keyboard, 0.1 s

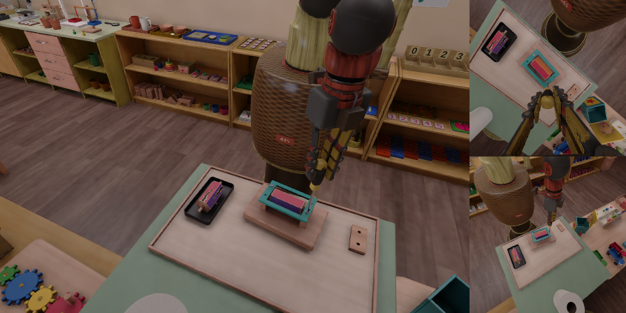R 175 373 396, 0 100 0, 95 0 31, 24. Camera 1312, 0 65 76, 100 0 0

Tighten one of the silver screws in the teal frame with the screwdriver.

> s1 q13 x9
